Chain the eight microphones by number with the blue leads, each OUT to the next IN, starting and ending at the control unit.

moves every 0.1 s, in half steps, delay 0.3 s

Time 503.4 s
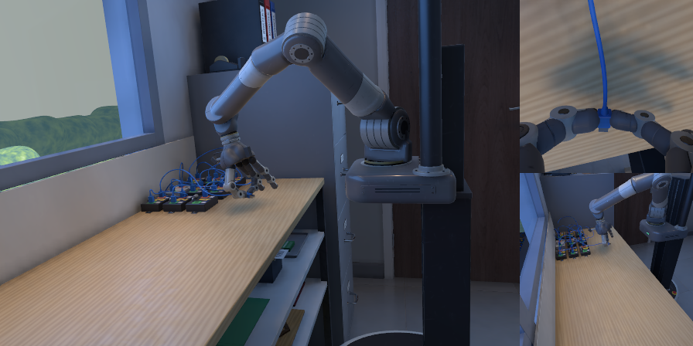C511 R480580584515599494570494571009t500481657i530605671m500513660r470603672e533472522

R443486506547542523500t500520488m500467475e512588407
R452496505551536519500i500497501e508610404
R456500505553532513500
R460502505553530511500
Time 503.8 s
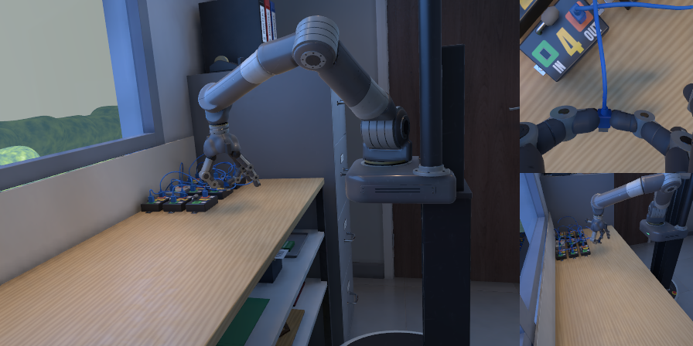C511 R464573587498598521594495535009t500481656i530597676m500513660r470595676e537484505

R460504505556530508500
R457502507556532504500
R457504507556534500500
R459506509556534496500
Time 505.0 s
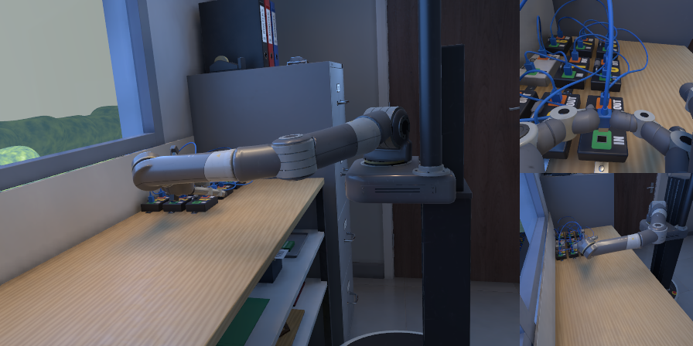C511 R442573591529534589595498470009t500481657i530594676m500513660r470594676e517543504

Rt500508496i500499501m500483490r500498500
Ri500503499r500503499
Ri500505498r500505498
hold
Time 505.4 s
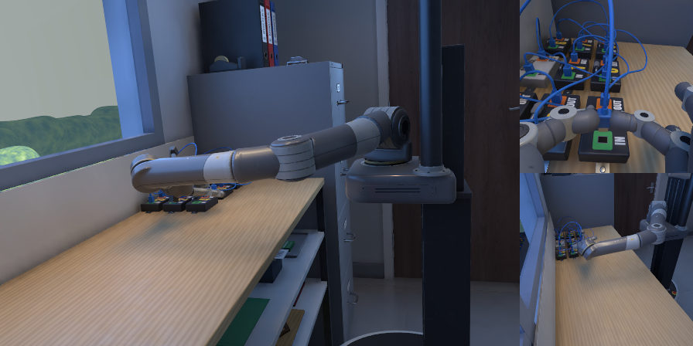C511 R442573592529535589595498470010t500480657i530588679m500513660r470588679e517543504

R502502500
R502508500i500502499r500502499
R500516500500500498500
R500524500
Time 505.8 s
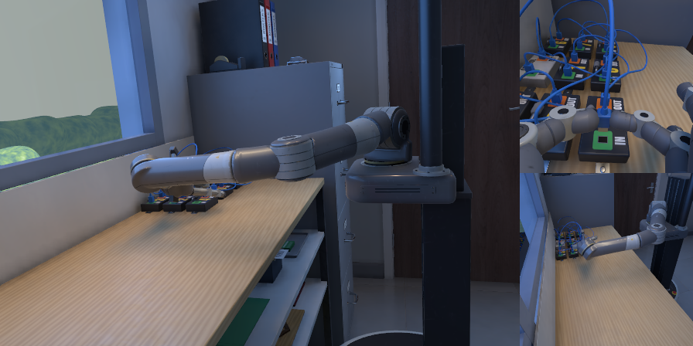C511 R442573592529535589595498470010t500480657i530592677m500513660r470592677e517543504

R502530502502500498500
R502526500
R500520500
R500516500
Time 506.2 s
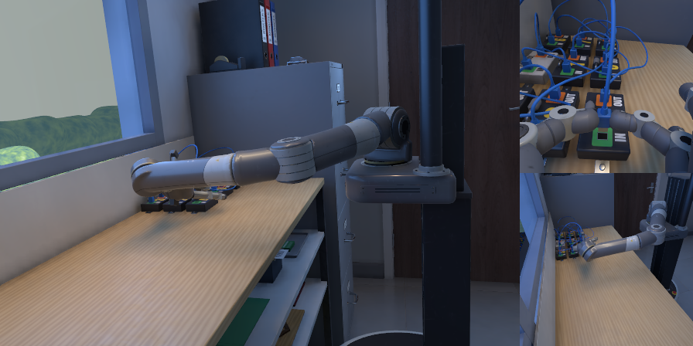C511 R442577592529534589595497470010t500480657i530594677m500513660r470593677e517546505

R500514500
R500512500t500509496i500501500m500482489r500501500
R500512502t500512495m500479487
Rt500514493m500476484
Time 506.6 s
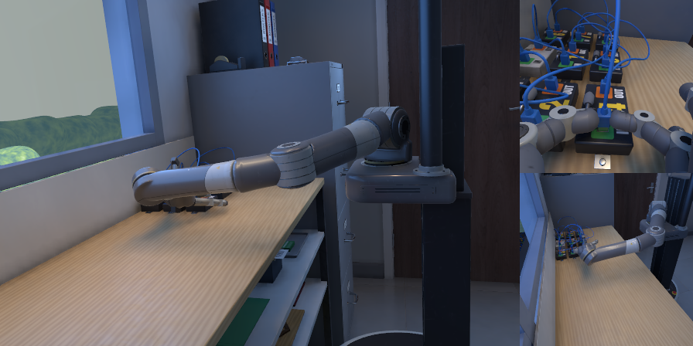C511 R442581591529533590595497470010t500480657i530594677m500513660r470593677e517548505

Rt500516492m500473481
Rt500518490m500470478
Rt500520488m500467474
hold
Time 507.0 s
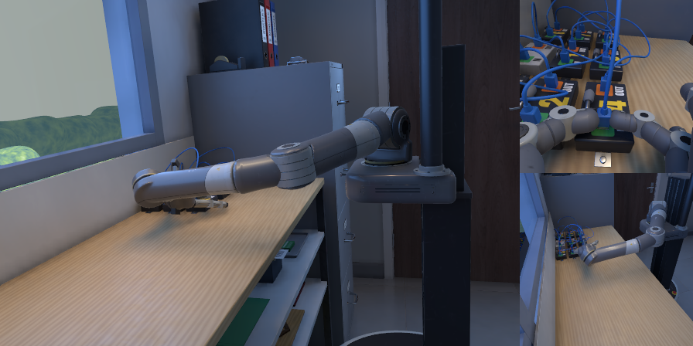C511 R442582591529533590595497470009t500480657i530595676m500513660r470595676e517548505

hold
R500500500
hold
hold
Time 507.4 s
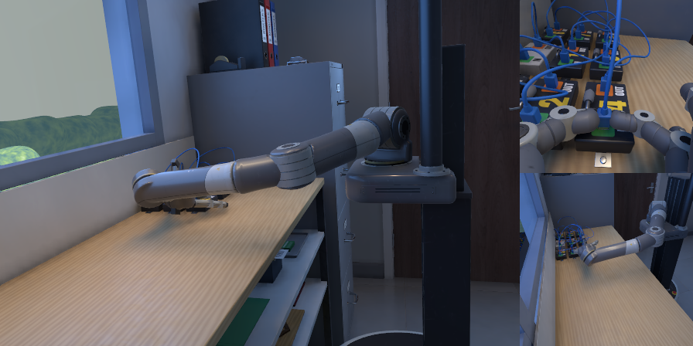C511 R442582591530533590595497470009t500480656i530595676m500513660r470595676e516548505

hold
R500504500t500513493m500476485
R500506500498500500500t500503498m500493497
R500506500496500502500t500499500m500501500
R500506502496498502500t500498500m500502500
R502506502496498500500t500497500m500503500
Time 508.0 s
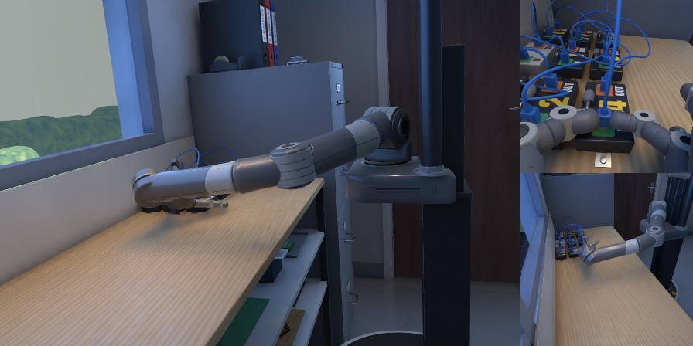C511 R442582591530534589595497470010t500480657i530595676m500513660r470595676e516547505

R502502502496500500500t500495500i500504498m500506499r500504498
R500498500492502503500t500494501i500516491m500508500r500516491
R500498500484502505500t500497501i500517491m500505500r500520488
R500496502469500508500t500501501i500516490r500516490
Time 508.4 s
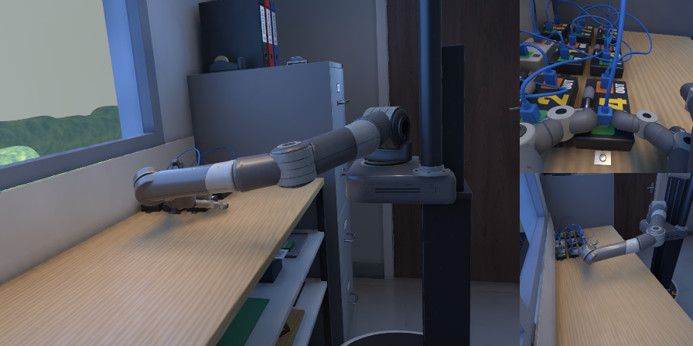C511 R442583591529537588595496470017t500477657i530596676m500517660r470595676e517547505

R502496504459500511500i500514490r500514490
R502494504449502515500r500510492
R502496504443504516500i500508493r500508494
R502496504443502516500i500504496r500505496
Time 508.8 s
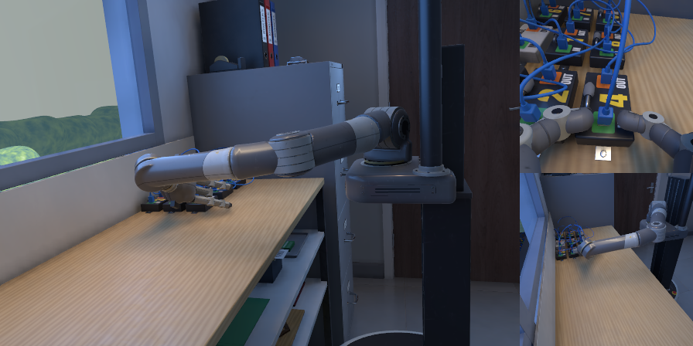C511 R442583592526556578595496470024t500475658i530616664m500522660r470616664e516536504

R502496504443502516500i500504496
R500496502441504516500
R500496504443504516500r500502498
R502496504447502515500
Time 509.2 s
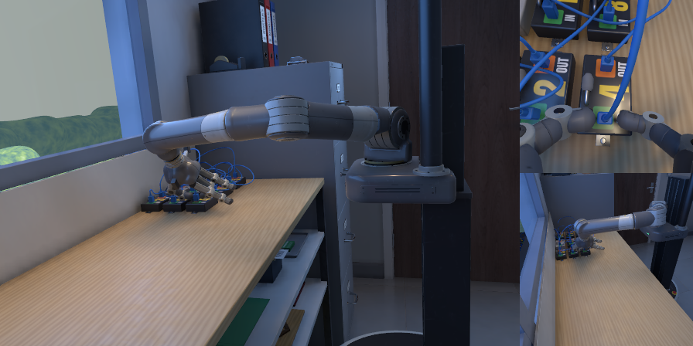C511 R442583591518586547595496470023t500476658i530620661m500522660r470624658e515514511

R502498502453502513500
R500498502465502510500
R500498502478502507500
R500500500488500503500
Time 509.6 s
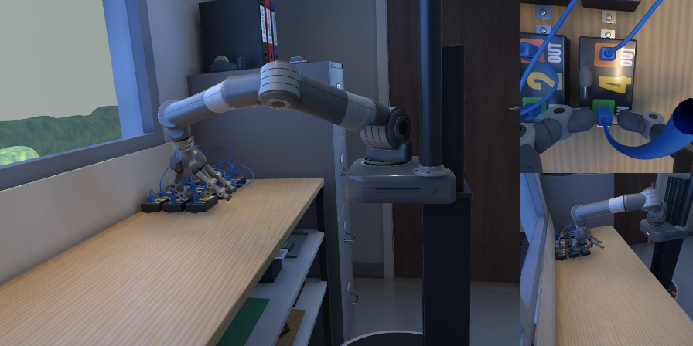C511 R442583591508599509595495470023t500476658i530621661m500522660r470623659e513496525

hold
R500500500
hold
Rt500504500i500504496m500496500r500502498
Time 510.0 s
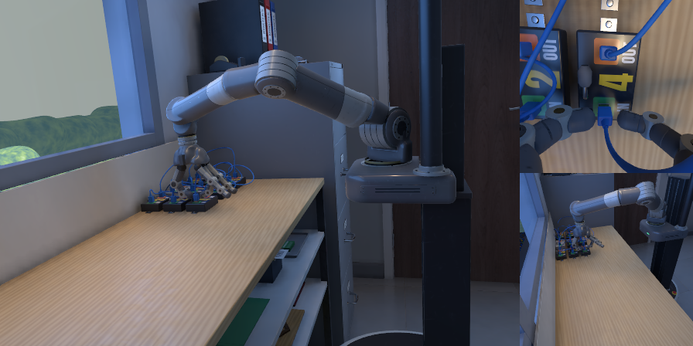C511 R442583591505600498595495470023t500476658i530621661m500522660r470623659e512492530

Rt500505500m500495500
Rm500495500
Rt500504500m500495500
Rt500503500m500495500
Rt500502498i500504497m500493497r500502498
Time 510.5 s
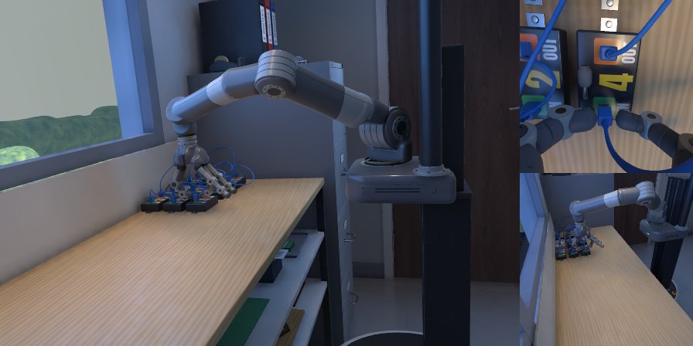C511 R442583591505600498595495470016t500479658i530620661m500518660r470622660e512492530

Rt500511492i500501499m500480487r500499500
Rt500520486i500497503m500468476r500496503
Rt500522485i500492506m500467474r500494505
Rt500524485i500492506m500466474r500495504
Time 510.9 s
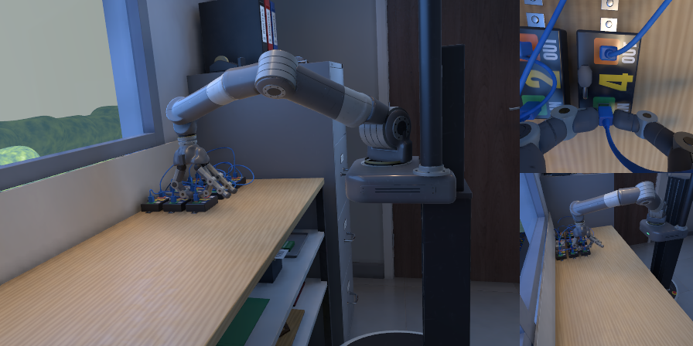C511 R442583591505600498595495470011t500481657i530622660m500515659r470620661e512492530

Ri500492506r500496503
Ri500492505r500496503
Ri500492505
Rt500523484i500492505m500465473r500497502
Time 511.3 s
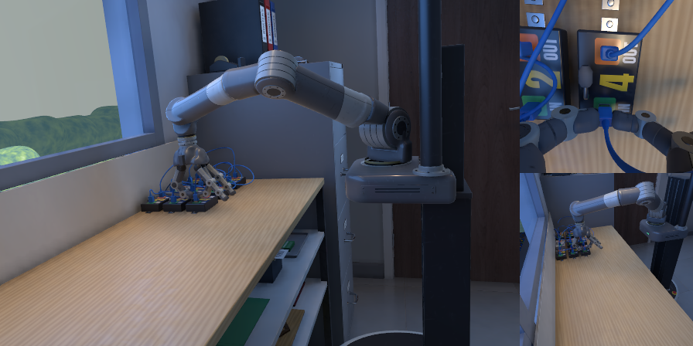C511 R442583591505600498595495470009t500482657i530612667m500514659r470611668e512492530

R502502500i500492505
R502506500
R502514500
R502522498
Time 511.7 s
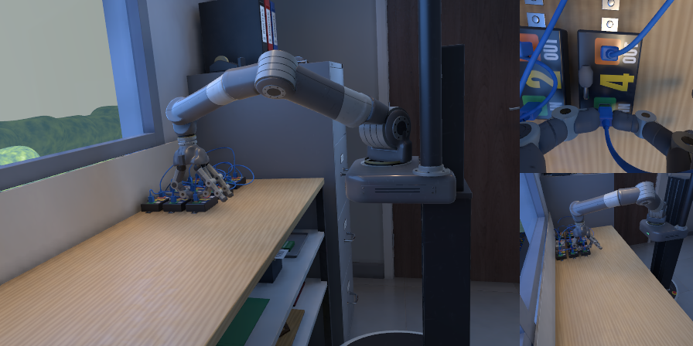C511 R442583591504600498595495470009t500482657i530603673m500514659r470608670e512492530

R502526498
R502530498500500498500e492522494
R502530498
R502526498
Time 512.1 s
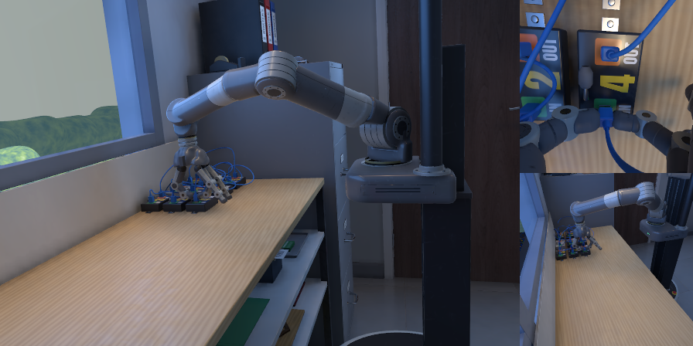C511 R442584591504600498595496470009t500482657i530600675m500515659r470608670e512493530

hold
R502524498
hold
hold
